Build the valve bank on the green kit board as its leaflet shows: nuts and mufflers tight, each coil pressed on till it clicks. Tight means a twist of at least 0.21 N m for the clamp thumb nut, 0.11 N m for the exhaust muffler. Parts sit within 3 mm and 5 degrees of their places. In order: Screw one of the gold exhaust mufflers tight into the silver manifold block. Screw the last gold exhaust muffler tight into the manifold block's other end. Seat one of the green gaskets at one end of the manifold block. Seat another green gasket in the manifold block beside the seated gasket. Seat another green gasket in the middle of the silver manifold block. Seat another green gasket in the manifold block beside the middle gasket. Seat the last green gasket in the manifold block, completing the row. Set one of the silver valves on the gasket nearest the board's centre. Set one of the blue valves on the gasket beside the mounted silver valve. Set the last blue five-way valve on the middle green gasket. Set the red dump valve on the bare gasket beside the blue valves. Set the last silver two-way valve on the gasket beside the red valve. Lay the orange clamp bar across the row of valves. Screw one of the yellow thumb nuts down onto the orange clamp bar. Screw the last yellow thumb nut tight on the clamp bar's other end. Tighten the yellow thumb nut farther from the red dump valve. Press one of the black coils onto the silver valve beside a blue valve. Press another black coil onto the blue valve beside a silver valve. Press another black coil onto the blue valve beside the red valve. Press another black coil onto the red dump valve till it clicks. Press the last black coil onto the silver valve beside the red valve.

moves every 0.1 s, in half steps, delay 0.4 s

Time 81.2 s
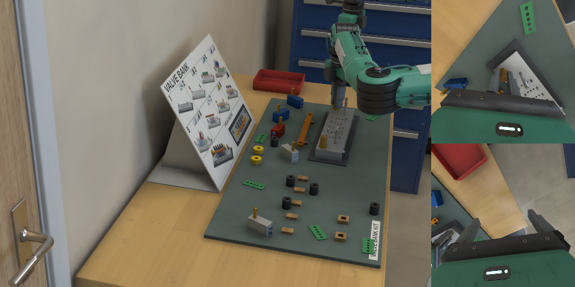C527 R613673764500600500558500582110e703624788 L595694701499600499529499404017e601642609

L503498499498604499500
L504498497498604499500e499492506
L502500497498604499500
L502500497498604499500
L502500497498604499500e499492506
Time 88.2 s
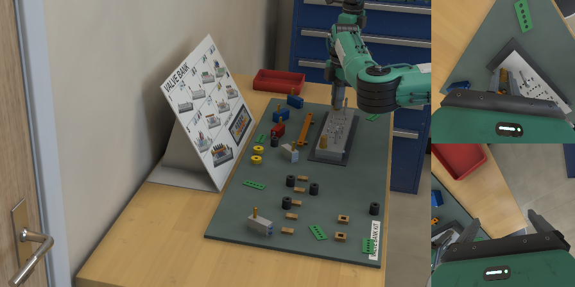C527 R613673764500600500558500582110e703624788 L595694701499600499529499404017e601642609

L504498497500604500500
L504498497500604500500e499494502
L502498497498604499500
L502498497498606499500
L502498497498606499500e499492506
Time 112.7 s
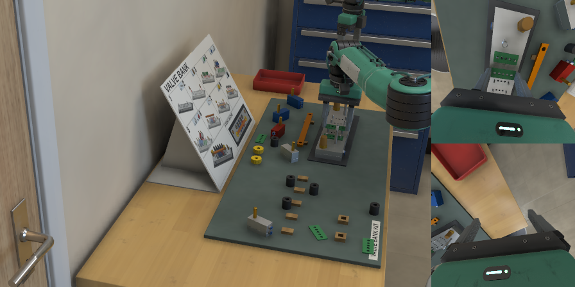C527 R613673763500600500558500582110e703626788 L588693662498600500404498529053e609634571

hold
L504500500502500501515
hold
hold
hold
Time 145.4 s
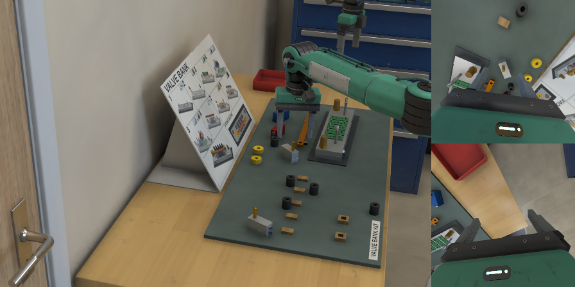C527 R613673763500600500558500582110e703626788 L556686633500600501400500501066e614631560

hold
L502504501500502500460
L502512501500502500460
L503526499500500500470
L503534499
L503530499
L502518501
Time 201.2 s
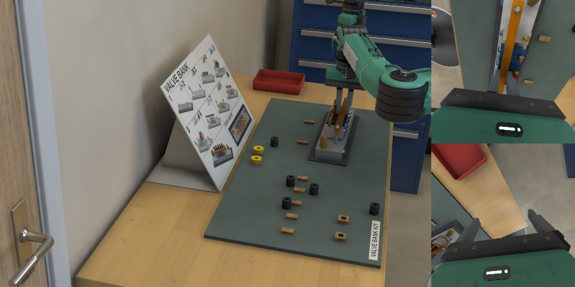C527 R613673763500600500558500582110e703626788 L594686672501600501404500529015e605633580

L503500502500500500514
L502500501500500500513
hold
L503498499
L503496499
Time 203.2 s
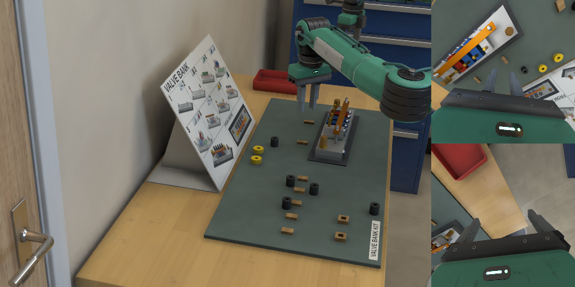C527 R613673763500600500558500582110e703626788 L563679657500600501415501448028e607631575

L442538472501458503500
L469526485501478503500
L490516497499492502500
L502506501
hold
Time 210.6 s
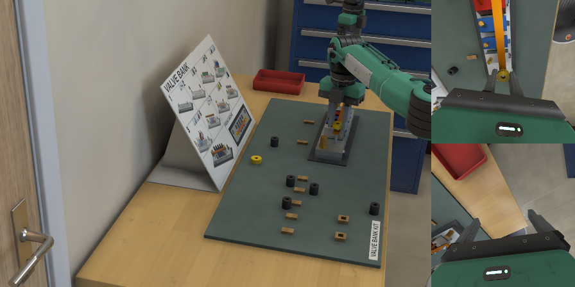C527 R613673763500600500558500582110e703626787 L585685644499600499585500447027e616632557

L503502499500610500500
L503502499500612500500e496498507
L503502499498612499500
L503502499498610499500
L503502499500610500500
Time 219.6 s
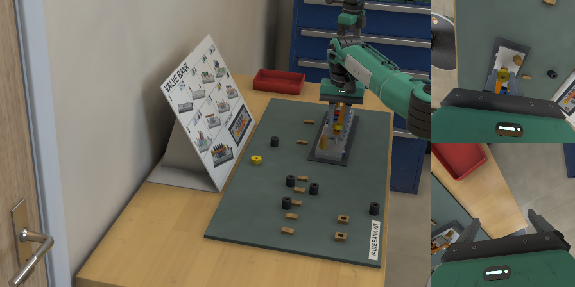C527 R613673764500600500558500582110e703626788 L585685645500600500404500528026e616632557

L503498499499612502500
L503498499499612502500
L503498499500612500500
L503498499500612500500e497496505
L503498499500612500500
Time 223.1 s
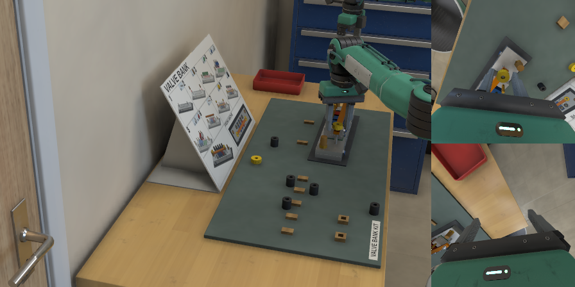C527 R613673763500600500558500582110e703626788 L585685645500600500403500474040e616632557

L502496501500388500500
L504498500500388500500
L503498502500388500500e497496501
L502498501500388500500
L502496501500388500500
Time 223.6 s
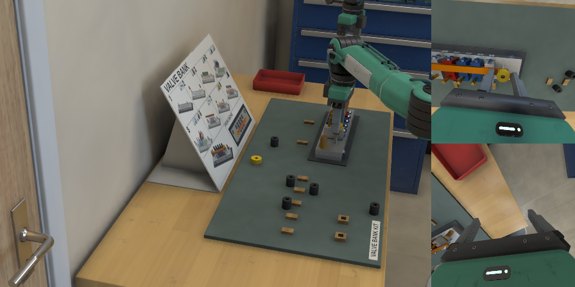C527 R613673763500600500558500582110e703625788 L585685644500600500472500404040e616632557

L503496499500390500500
L503498499499390502500
L503498499499388502500e497498505
L503498502502396501500
L503498502502434501500
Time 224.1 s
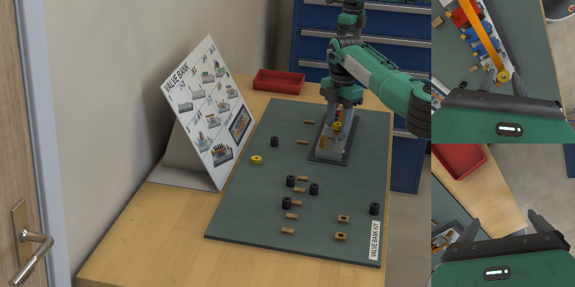C527 R613673764500600500558500582110e703626788 L585685645500600500560500420040e616632557

L503498499500474500500
hold
hold
L503498502500502500460
hold
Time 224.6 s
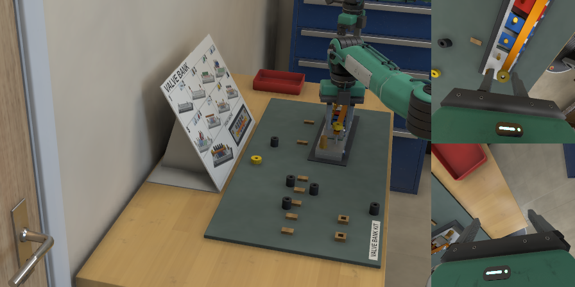C527 R613673763500600500558500582110e703625788 L585685645500600500600500498040e616632557

hold
hold
L503498499500506500500
L503498499500544500500
L503498499500588500500
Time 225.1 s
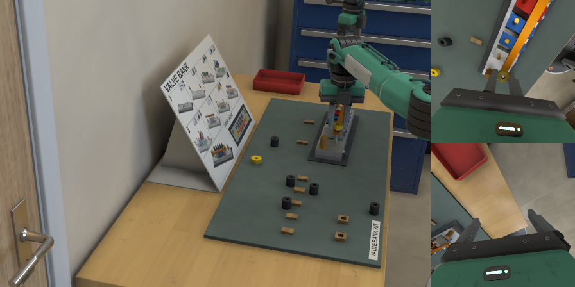C527 R613673763500600500558500582110e703625788 L585685645500600500600500498025e616632557

L503498499500608500500e497498505
L503498499500612500500
L503498499500612500500
L503498499500612500500
L503498499500612500500e496498507
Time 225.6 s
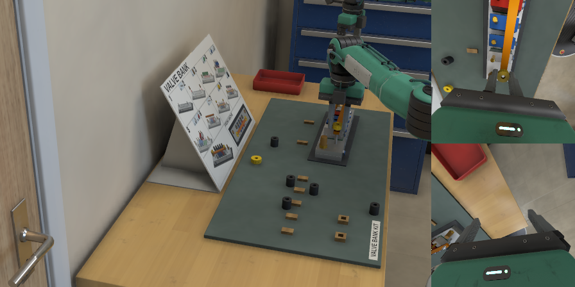C527 R613673764500600500558500582110e703625788 L585685645500600500590500457025e616632557

L503498499500612500500
L503498499500612500500
L503498499500612500500
L503498499499612502500e496496503
L503498499499612502500
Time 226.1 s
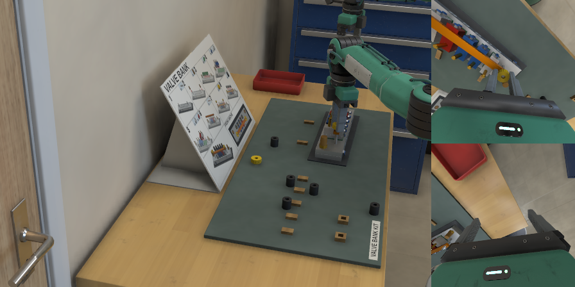C527 R613673764500600500558500582110e703625788 L585685645500600500510500401025e616632557

L503498499500612500500
L503498499500612500500
L503498499500612500500
L503498499500612500500e497498505
L503498499499612502500
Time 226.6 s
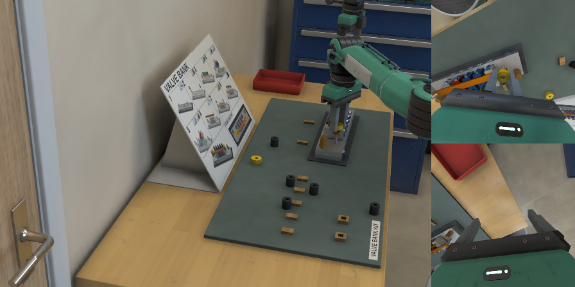C527 R613673764500600500558500582110e703626788 L585685645500600500420500440025e616632557

L503498499499612502500
L503498499499612502500e496500507
L503498499499612502500
L503498499499612502500
L503498499499612502500
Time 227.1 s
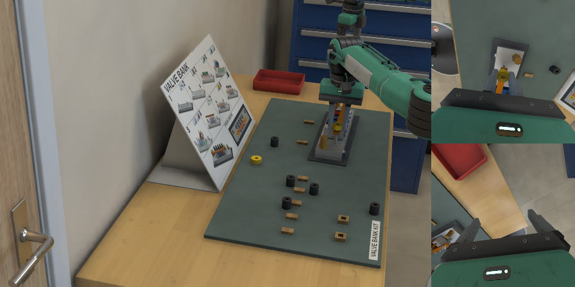C527 R613672763500600500558500582110e703625788 L585685645500600500404500528025e616632557

Re496504495 L503498499499612502500e497496505
L503498499500612500500
L503498499500612500500
L503498499500612500500
L503498499500612500500e496498507
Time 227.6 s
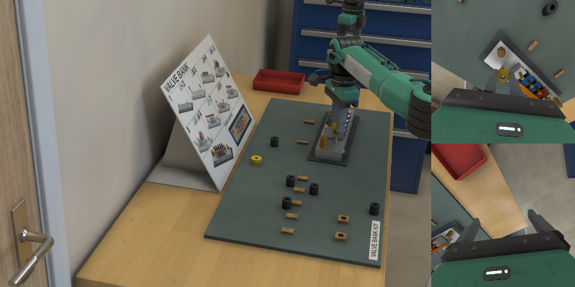C527 R613673764500600500558500582110e703625788 L585685645500600500484500599025e616632557

L503498499500604500500
L503498499500566500500
hold
L503498499500504500500
hold
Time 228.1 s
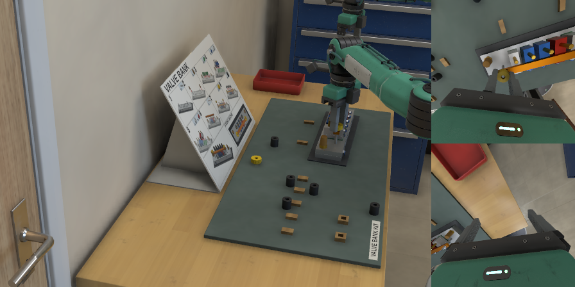C527 R613673764500600500558500582110e703625788 L585686645500600500569500572025e616632557

hold
L503498499500500500515
hold
hold
hold
L503496502499492502500
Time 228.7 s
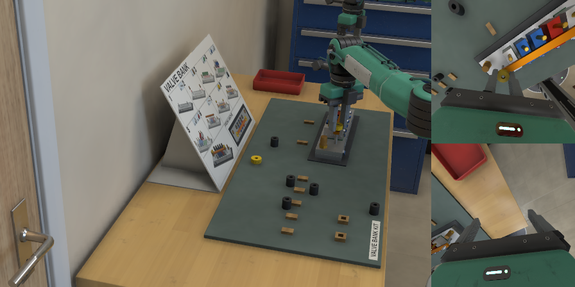C527 R613673764500600500558500582110e703625788 L585686645500600500587500549025e616632557

L503496502499454502500
L502498501500414500500
L502498501502392501500e497500505
L502496501502388501500
L503496499500388500500
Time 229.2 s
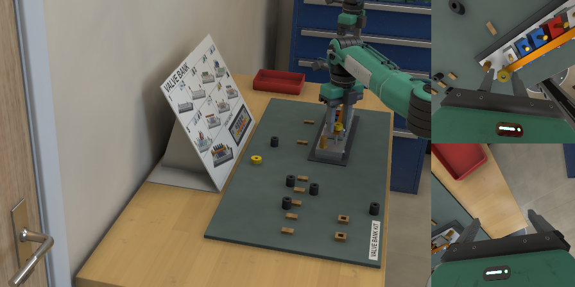C527 R613673763500600500558500582110e703625788 L585686644500600500587500549040e616632557

L503498499500388500500e496500507
L502498501500388500500
L503498502500388500500
L504498500500388500500
L503496499500390500500e496498507
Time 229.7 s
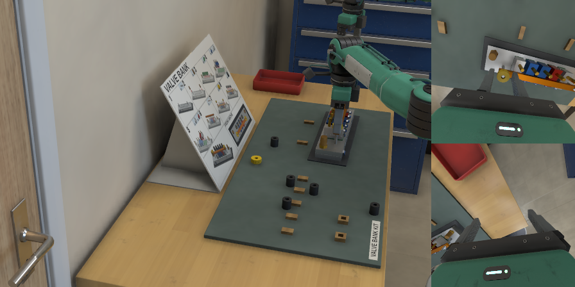C527 R613673763500600500558500582110e703625788 L585686644500600500512500599040e616632557

L503498499500390500500
L502498501500388500500
L502498501500388500500
L502498501500388500500e496496503
L504498500500388500500
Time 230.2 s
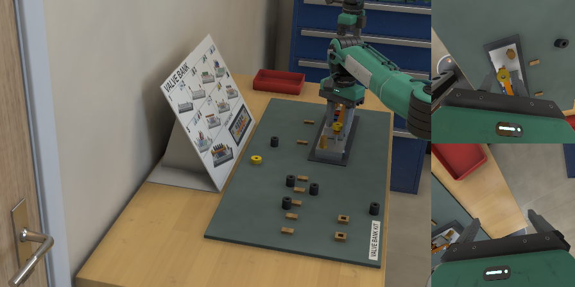C527 R613673763500600500558500582110e703625788 L585686644500600500421500562040e616632557

L504496500500388500500
L503496499500388500500
L502498501500388500500
L502498501500388500500e496500507
L502498501500388500500
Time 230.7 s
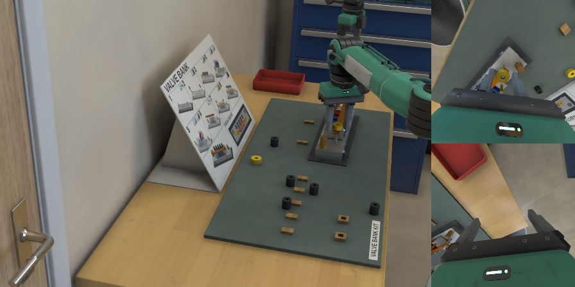C527 R613673764500600500558500582110e703626788 L585686645499600500406499465040e616632557

L503498499500388500500
L504498500500388500500e497500505
L503496502500388500500
L503498502502388501500
L503500499502388501500
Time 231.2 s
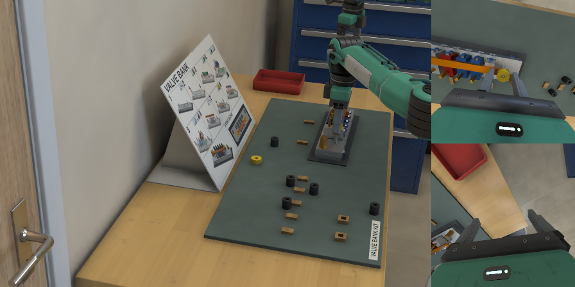C527 R613672763500600500558500582110e703625788 L585685645500600500482499402040e616632557

L503498499500388500500e497498501
L502496501500388500500
L502494501500396500500
L502496501500434500500
hold
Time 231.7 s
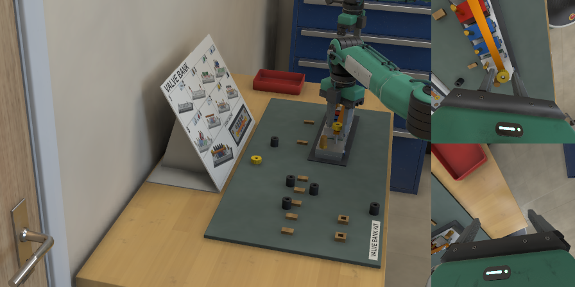C527 R613673763500600500558500582110e703625788 L585686645500600500575500434040e616633557

hold
hold
L503498499499500502460
hold
L504498500500500500500
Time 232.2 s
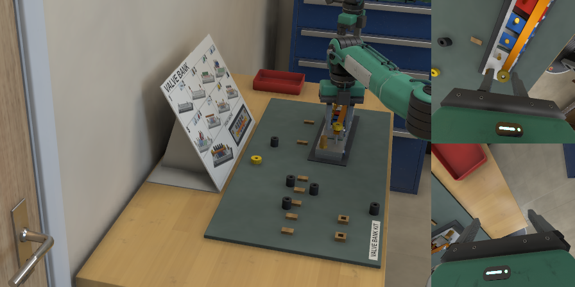C527 R613672763500600500558500582110e703626787 L585686645500600500600500499040e616632557

hold
L502498501500524500500
L502498501500568500500
L503498499500600500500
L503498499500610500500
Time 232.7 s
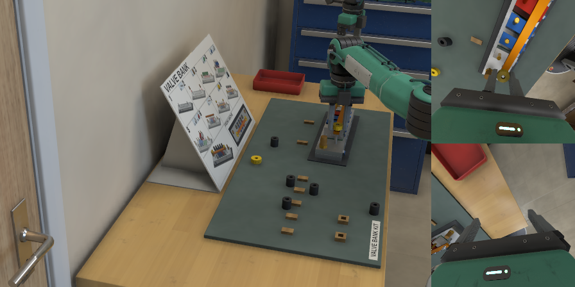C527 R613673764500600500558500582110e703626787 L585686645499600500600501499027e616632557

L503498499500612500500e496498507
L503498499500612500500
L503498499500612500500
L503498499500612500500
L503498499500612500500e496498507
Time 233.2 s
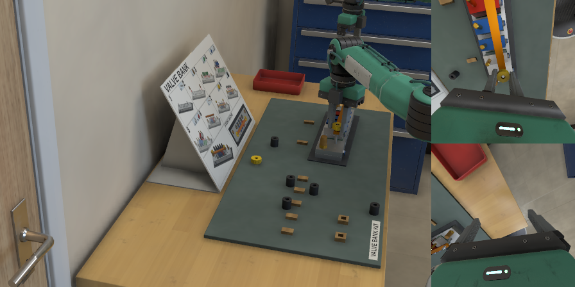C527 R613673764500600500558500582110e703626787 L585686645499600500574500432027e616633557

L503498499500612500500
L503498499500612500500
L503498499500612500500
Re497502496 L503498499500612500500e497496505
L503498499500612500500
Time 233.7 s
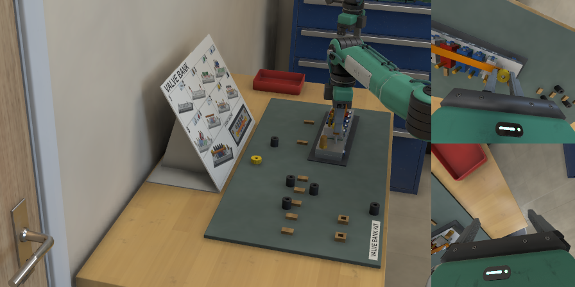C527 R613672764500600500558500582110e703626787 L585686645500600500480500402027e616633557

L503498499500612500500
L503498499500612500500
L503498499500612500500
L503498499500612500500e496498507
L503498499500612500500
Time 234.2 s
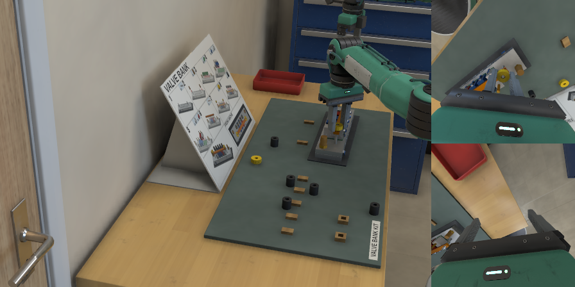C527 R613673764500600500558500582110e703626787 L585686645500600500410500457027e616632557

L503498499500612500500
Re497504496 L503498499500612500500e497498505
L503498499500612500500
L503498499500612500500
L503498499500612500500
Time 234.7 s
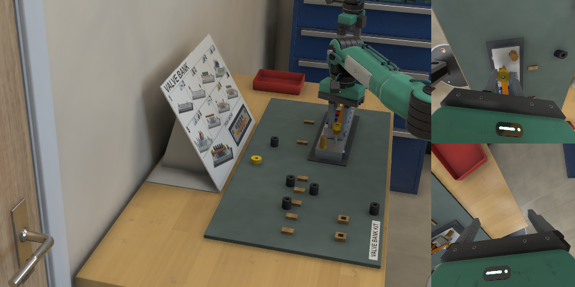C527 R613673763500600500558500582110e703626787 L585686645500600500423500564027e616632557

L503498499500612500500e496500507
L503498499500612500500
L503498499500612500500
L503498499500612500500e496494503
L502498501500588500500
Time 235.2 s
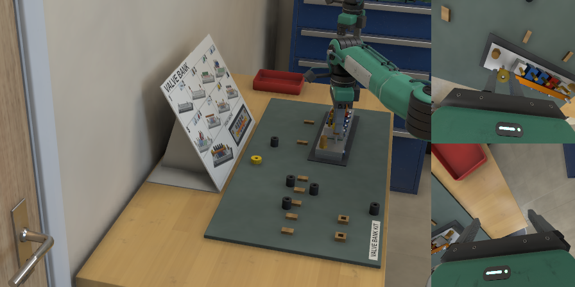C527 R613673764500600500558500582110e703626787 L585686645500600500515500599027e616633557

L502498501500544500500
hold
hold
L503496499500500500515
hold
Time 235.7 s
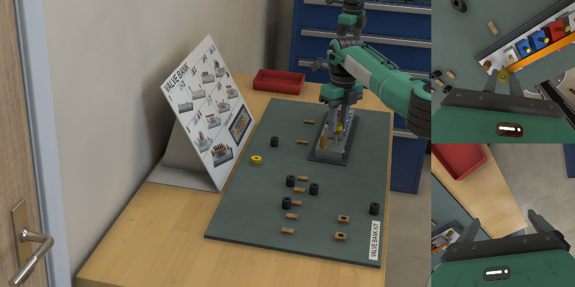C527 R613673764500600500558500582110e703626787 L585686645500600499585500553027e616632557

hold
L503498502
L503494502
L502478501
L498458499500496500500
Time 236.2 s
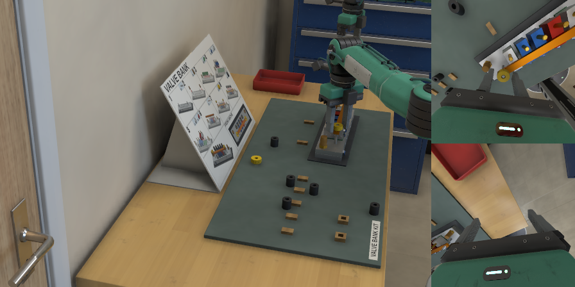C527 R613673763500600500558500582110e703626787 L585686644500600500587500549042e616632557

L484434496500474500500
L463426488499448502500
L431462480499424502500
L408510472500410500500
L396538469500404500500
L394542468500402500500e484506525
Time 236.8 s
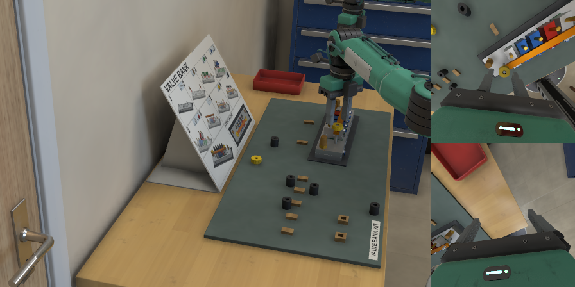C527 R613673763500600500558500582110e703626787 L584678644500600500583500555042e616630558

L396542469499402502500
L397540468501402503500
L398542469501402503500
L402542470499408502500
L423546478499428502500
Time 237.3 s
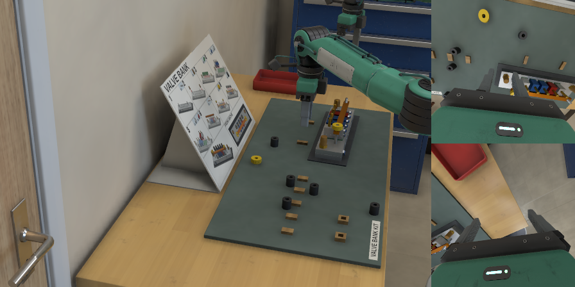C527 R613673763500600500558500582110e703626787 L560679637501600500519500598042e613631562

L451546484499450502500e483512539
L477536492499474502500
L495520497
L503508499
L504502500499500502500
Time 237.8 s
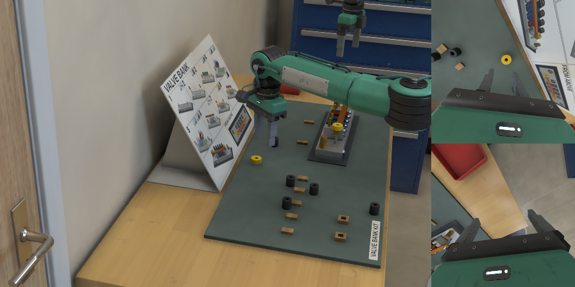C527 R613673763500600500558500582110e703626788 L536689630501600501445500583042e608634572

hold
L502498501
hold
hold
hold
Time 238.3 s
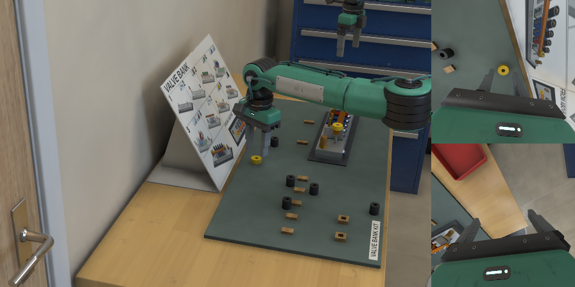C527 R613673764500600500558500582110e703626788 L531696628501600500432500573042e607635574

L504502500
L503510499
L503524499
L502530501
L503526502
L503514502
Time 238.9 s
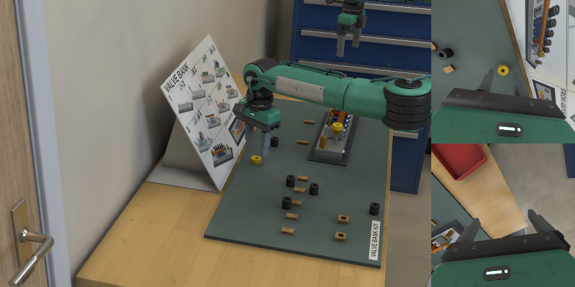C527 R613673764500600500558500582110e703626788 L531696628500600500432500573042e607636574

L504506500
L503500499
hold
hold
hold
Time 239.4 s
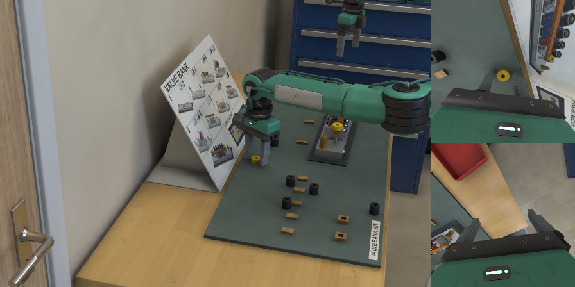C527 R613673764500600500558500582110e703626788 L531703628500600500432500573042e607638575

L502496501500500500460
L502496501500500500460
L503498502500500500460
L504498500
L503492499
L503486499
